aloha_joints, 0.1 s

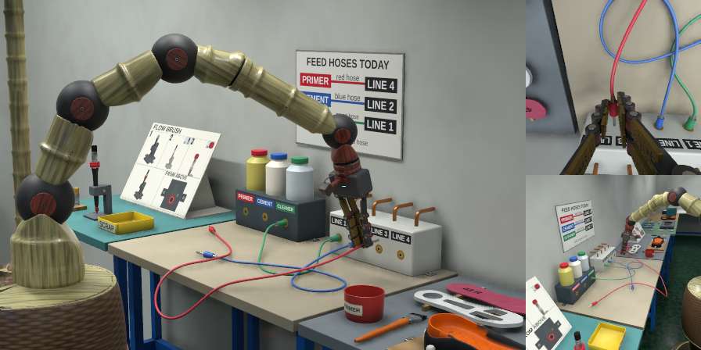R joints 2 24 29 68 9 45 -38, 776 4 101, 25 10 -96, -50 87 -4, 14. Torso joints 106. Base. Camera 127 -1887 617, 20 96 -18, 98 -21 -1
[0.035, 0.410, 0.508, 1.180, 0.149, 0.791, -0.655, 0.11, 0.106, 0.000, 0.000, 0.000]

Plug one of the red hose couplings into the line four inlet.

[0.063, 0.539, 0.457, 1.066, 0.138, 0.875, -0.604, 0.00, 0.106, 0.000, 0.000, 0.000]
